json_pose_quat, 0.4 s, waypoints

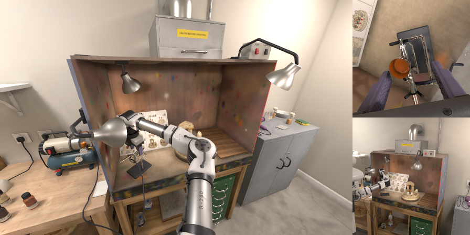R 813 230 1016, 20 3 -98, -57 -81 -14, 64. Base. Head 0 23. Camera 263 0 1454, 92 0 -39, 0 -100 0
{"arm": {"position": [0.813, 0.230, 1.016], "rotation": [0.045, -0.946, 0.306, -0.093], "gripper": 0.064}, "base": [0.000, 0.000, 0.000], "head": [0.001, 0.401]}

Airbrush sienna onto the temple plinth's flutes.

{"arm": {"position": [0.823, 0.224, 1.066], "rotation": [0.270, -0.896, 0.334, -0.119]}}
